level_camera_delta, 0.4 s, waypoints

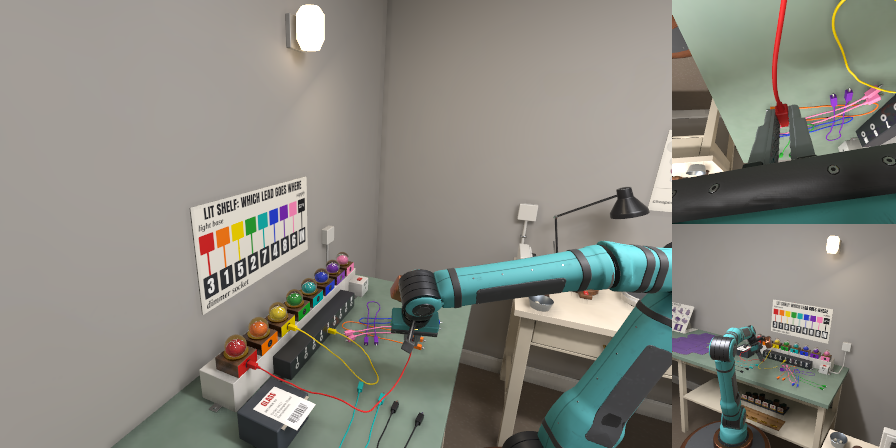R 204 561 791, 7 88 47, -99 0 15, 12. Camera 681, 0 29 96, 100 -1 0

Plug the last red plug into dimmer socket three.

R385485536502424500488
